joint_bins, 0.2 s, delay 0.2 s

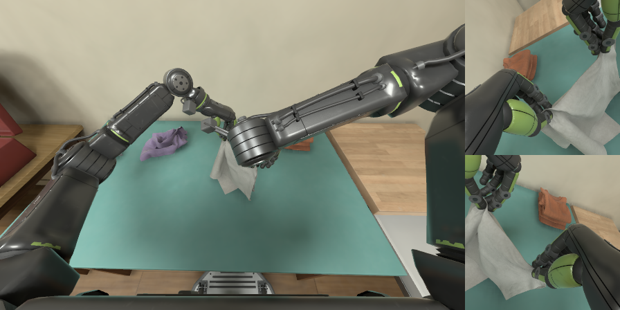R joints 118 19 -107 127 76 -95 137, 397 -63 1012, 9 3 -100, 86 -50 6, 0, tips 15 38 126, 22 50 125, 3 47 126, -13 47 121, -28 49 110. L joints 73 26 -56 85 91 -78 -22, 511 23 1010, -7 -8 -99, -24 97 -6, 0, tips 17 -42 123, 21 -55 126, 4 -54 125, -13 -50 121, -27 -52 109. Torso joints 403. Base. Head 0 48. Camera 102 1 1371, 67 0 -74, 0 -100 0

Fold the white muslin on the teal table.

126 142 131 131 117 137 102 0 128 128 128 128 128 128 128 128 128 128 128 128 128 128 128 128 136 129 141 119 132 153 0 128 128 128 128 128 128 128 128 128 128 128 128 128 128 128 127 128 128 128 128 128
